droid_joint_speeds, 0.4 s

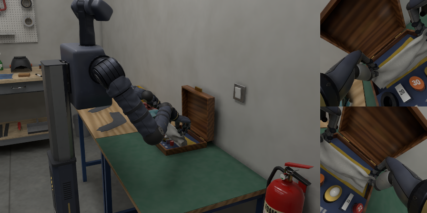R joints 29 15 -54 91 -5 -66 54, 569 -35 919, 18 1 -98, 98 7 18, 1, tips 15 32 124, 23 48 125, 6 47 124, -10 41 59, -22 40 54. L joints 43 41 -72 95 15 -47 60, 582 155 920, 17 -4 -98, -96 20 -17, 0, tips 15 -36 126, 24 -49 125, 7 -51 126, -10 -42 59, -22 -41 53. Torso joints 850. Camera -332 -1385 1607, 46 83 -31, 88 -48 1

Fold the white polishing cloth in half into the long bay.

[0.16, -0.14, -0.04, -0.66, 0.02, 0.45, 0.04, 1.00, 0.000, 0.000, 0.000, 0.000, 0.000, 0.000, 0.000, 0.000, 0.000, 0.000, 0.000, 0.000, 0.000, 0.000, 0.000, 0.05, -0.31, -0.03, -0.69, 0.04, 0.37, -0.13, 1.00, 0.000, 0.000, 0.000, 0.000, 0.000, 0.000, 0.000, 0.000, 0.000, 0.000, 0.000, 0.000, 0.000, 0.000, 0.000, 0.001]
